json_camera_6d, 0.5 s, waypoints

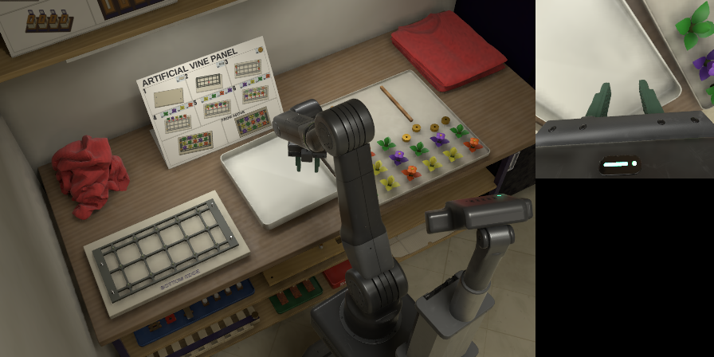R 120 -34 1846, 5 61 79, 99 5 -10, 42. Base. Camera 1520, -5 -61 -79
{"arm": {"position": [0.120, -0.034, 1.846], "rotation": [0.103, -0.788, 0.607, 0.993, 0.051, -0.102], "gripper": 0.042}, "base": [0.000, 0.000, 0.000]}

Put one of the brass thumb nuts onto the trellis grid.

{"arm": {"position": [0.292, -0.112, 1.890], "rotation": [0.331, -0.757, 0.564, 0.942, 0.230, -0.244], "gripper": 0.042}, "base": [0.000, 0.000, -0.001]}
